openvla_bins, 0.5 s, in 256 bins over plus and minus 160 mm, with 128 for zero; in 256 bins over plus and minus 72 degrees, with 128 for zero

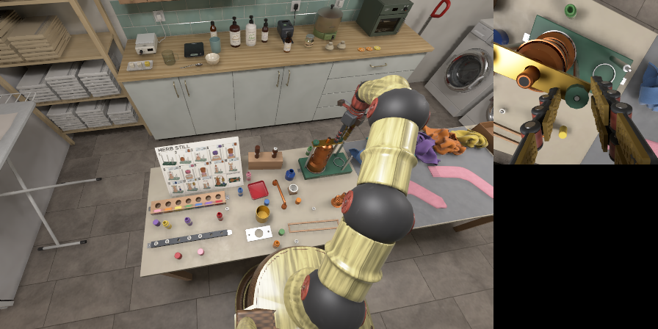R 471 -135 1045, 0 54 84, 81 -50 31, 39. Base. Camera 1895, 0 -53 -85

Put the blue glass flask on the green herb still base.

114 114 96 128 128 129 75 128 128 128
